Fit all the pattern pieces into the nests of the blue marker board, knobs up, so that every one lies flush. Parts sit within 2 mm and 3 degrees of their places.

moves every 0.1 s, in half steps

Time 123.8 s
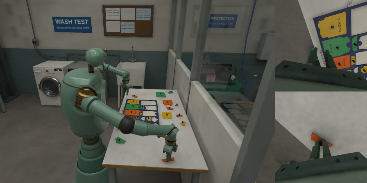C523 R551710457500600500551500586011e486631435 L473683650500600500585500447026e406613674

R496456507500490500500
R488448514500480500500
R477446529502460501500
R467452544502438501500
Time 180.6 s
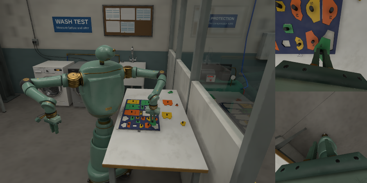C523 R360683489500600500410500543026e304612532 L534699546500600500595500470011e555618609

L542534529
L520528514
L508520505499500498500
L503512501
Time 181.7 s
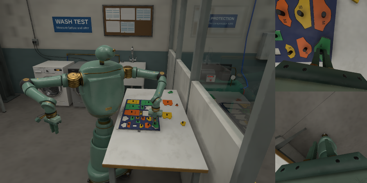C523 R360683489500600500410500543026e304612532 L538705548501600500595500469011e556621613

L500502500498500501500
L498504501499500503500
L498506501
L500508500
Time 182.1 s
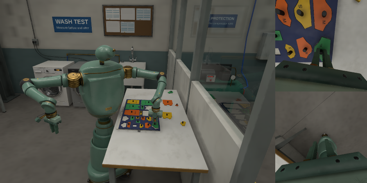C523 R360683489500600500410500543026e304612532 L538706548499600499595500469011e556622613

L500512500
L498514501
L498510501
L500504500
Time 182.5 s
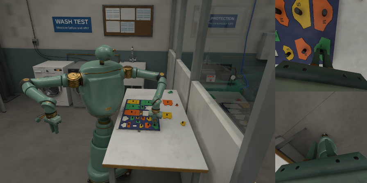C523 R360683489500600500410500543026e304612532 L538709548499600500595501469011e555623613

hold
hold
L501500502500500500515
hold
hold
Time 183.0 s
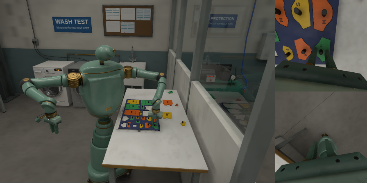C523 R360683489500600500410500543026e304612532 L538709548499600500595501469026e555623613

hold
L500496500
L500484500
L501470502
L506456511498494501500
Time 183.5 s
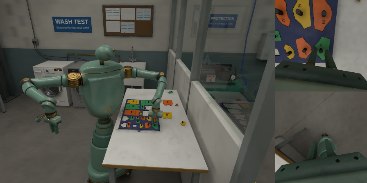C523 R360683489500600500410500543026e304612532 L538707548499600500595500469026e556622614

L515450524500484500500
L532458548500466500500
L549472572500448500500
L563486592500434500500e499486603
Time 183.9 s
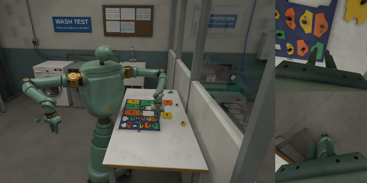C523 R360684488500600500410500543026e304612532 L544697558500600499600500492026e557618626

L572494606500426500500e491488610
L574500610501424502500
L574500611503422501500
L576500611503420501500
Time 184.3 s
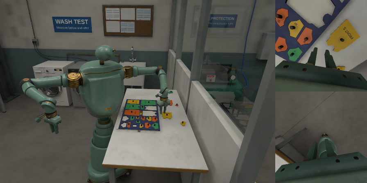C523 R360683489500600500410500543026e304612532 L560697580499600498589501546026e554617650

L575500609502422499500
L574500611502424499500
L574498611502422499500
L574498610502422499500
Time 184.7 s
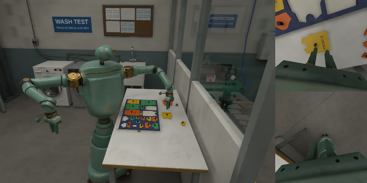C523 R360683489500600500410500543026e304612532 L577697603499600498549502587026e547618666

L575500609502424499500
L574500610502424499500e477504530
L575498609502422499500e482504521
L574500610500424500500e491502510
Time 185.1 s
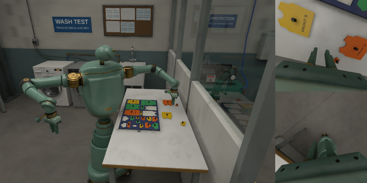C523 R360684489500600500410500543026e304612532 L591697623499600499501501600026e542618673

L572500606502426499500e499500498
L564508594502434499500e507502489
L550514573502448499500
L531522544502468499500
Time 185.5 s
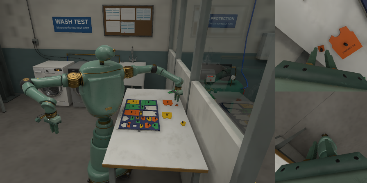C523 R360683489500600500410500543026e304612532 L605698644499600499451501587026e543618672

L516524520502486499500
L506522506501496497500
L502514499
L499508498
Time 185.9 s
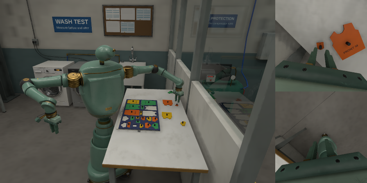C523 R360683489500600500410500543026e304612532 L609703648500600499442500581026e545619669

hold
hold
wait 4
L501500497
hold
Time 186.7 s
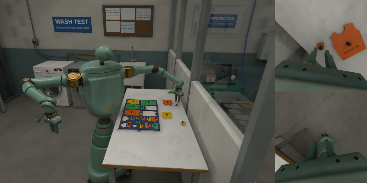C523 R360683489500600500410500543026e304612532 L609703648500600499442501581026e545619669

L500500500
hold
hold
L500508500
L501518497
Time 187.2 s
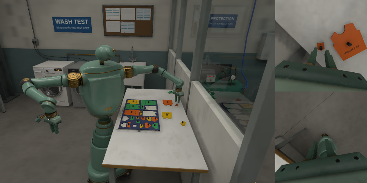C523 R360683489500600500410500543026e304612532 L609704647500600499442501581026e545619668

L501526497
L500528500
L501524502
L499516503
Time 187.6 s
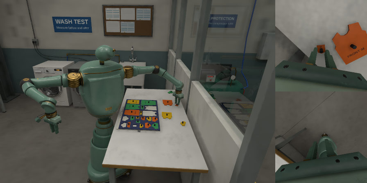C523 R360683489500600500410500543026e304612532 L609710647500600500442500581026e547619665

hold
L500502500
L500500500
hold
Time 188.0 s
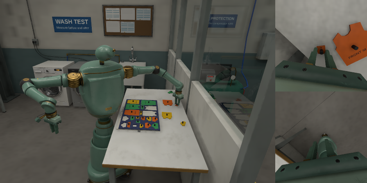C523 R360683489500600500410500543026e304612532 L609711647500600499442501581026e548619664

hold
hold
L500498500500500500474
hold
hold
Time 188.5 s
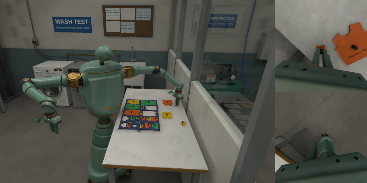C523 R360683489500600500410500543026e304612532 L609710647500600499442500581011e548619664

hold
L500492500
L500478500
L495464498500504500500
L488452490501512502500
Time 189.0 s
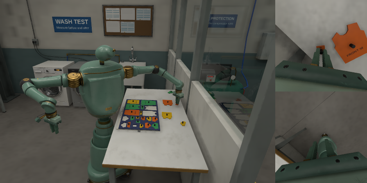C523 R360683489500600500410500543026e304612532 L609706647500600499443501582011e546619667

L475448477501528502500
L459446462500548500500
L441458449500568500500
L428478437499582503500
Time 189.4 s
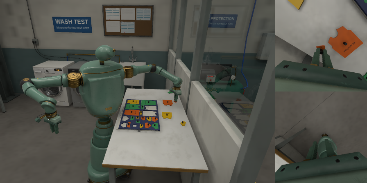C523 R360683489500600500410500543026e304612532 L601696640501600500472500596011e540617675

L424496430499588504500
L423500428499590504500e491502512
L422500430499590503500e496506506
L420500431499590503500e500504500
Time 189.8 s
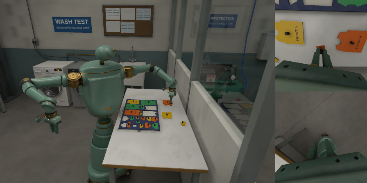C523 R360683489500600500410500543026e304612532 L584695626500600500536500593011e538618678

L419502429501590502500e507502491
L421502429501590502500e514502484
L421502429499590503500e518502479
L421500429499592503500e521500471
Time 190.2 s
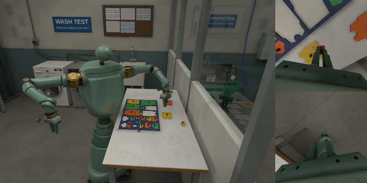C523 R360683489500600500410500543026e304612532 L567695611500600501586500551011e540618675

L422500432499588503500e527500463
L422500430499588503500
L422500430501588502500
L422500430501588502500
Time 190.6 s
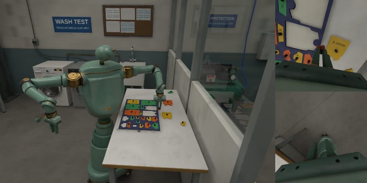C523 R360683489500600500410500543026e304612532 L551695597500600501599500489011e547618666

L422500430499590503500
L422500430499590503500
L422498430498588501500
L422498430498588501500e529496402
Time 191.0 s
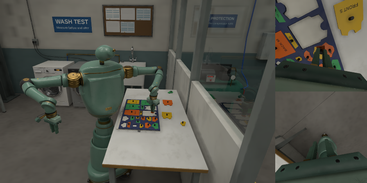C523 R360683489500600500410500543026e304612532 L534696582500600501571501429011e554618649

L424500432498588501500e522496396
L424500432498588501500e514500391
L422500432499588503500e504506388
L424498432499586503500e496506389
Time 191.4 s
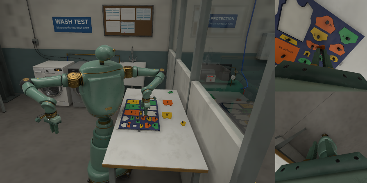C523 R360683489500600500410500543026e304612532 L517696568500600501513501401011e557618625

L424502432498580501500e487508388
L422508430498568501500e479512389
L428518437498548501500e472518399
L440530445498526501500
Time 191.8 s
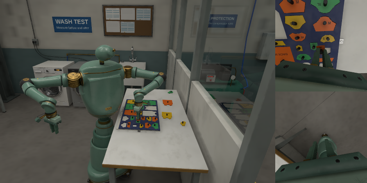C523 R360683488500600500410500543026e304612532 L501697554500600500464501407011e553620601

L459536462498512501500
L478532480
L494524494
L497516499
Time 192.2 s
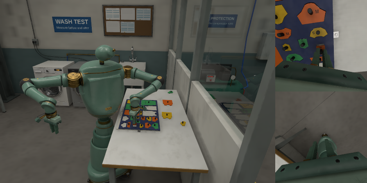C523 R360683489500600500410500543026e304612532 L495704549500600500458500409011e549625593

L500510500
hold
L503502501
L501502502
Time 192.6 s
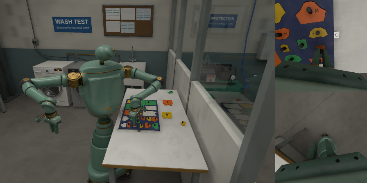C523 R360683489500600500410500543026e304612532 L495706549500600500459500409011e548626593

hold
hold
hold
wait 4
L499500504
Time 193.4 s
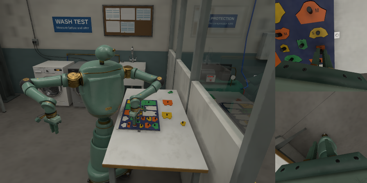C523 R360683489500600500410500543026e304612532 L495706549500600500459500409011e548627593

L499502504501500502500
L499502504
L499504503
L498508501
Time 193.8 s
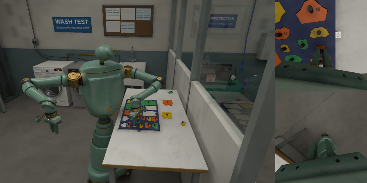C523 R360683489500600500410500543026e304612532 L495707549499600500459500409011e549627594

L500512500
L500510500
hold
L500502500
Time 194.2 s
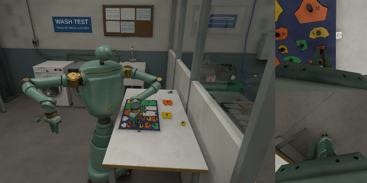C523 R360683489500600500410500543026e304612532 L495708549499600500459500409011e548628593

hold
hold
L501502502500500500515
hold
